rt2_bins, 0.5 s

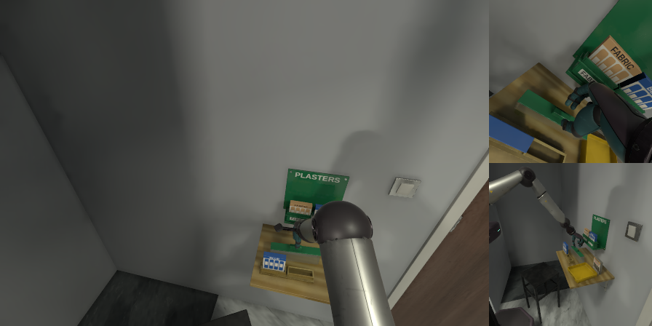R 685 196 964, 0 0 -100, 98 19 0, 28, tips 15 25 124, 23 69 125, 6 68 125, -10 40 66, -21 39 60. Base. Camera 27 186 1787, 77 28 -57, 34 -94 0

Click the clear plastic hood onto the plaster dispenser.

0 129 128 113 127 127 129 205 128 132 128 128 124 128 128 124 128 128 128 128 128 128 128 128 128 128
